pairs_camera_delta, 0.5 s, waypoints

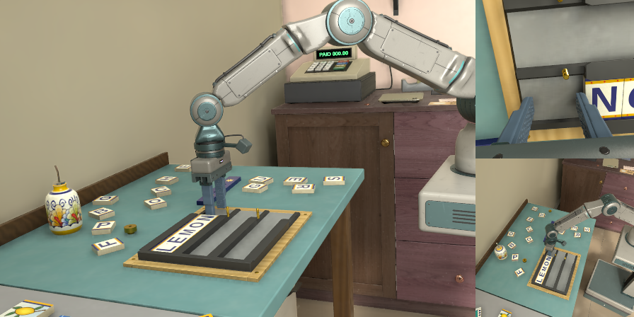R -50 110 1193, 9 97 22, -39 24 -89, 48. Base. Camera 398, -8 -97 -22

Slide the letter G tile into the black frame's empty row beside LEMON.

position x=+29 y=-58 z=+59 rotation rx=+0.3 ry=+2.8 rz=+0.8 grip=+5 | base forward=+0 left=+0 turn_left=+0.0
